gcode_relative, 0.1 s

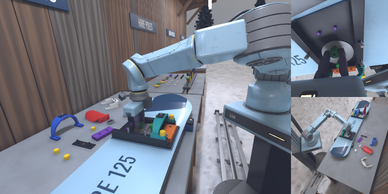R 607 -56 78, 0 0 -100, -68 -73 0, 24. Base. Camera 715 425 325, -25 -92 -30, -96 28 -7

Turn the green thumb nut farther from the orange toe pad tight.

G91 G1 X-0.3 Y0.9 Z0.0 A-0.2 B-0.2 C-4.4 S0.5
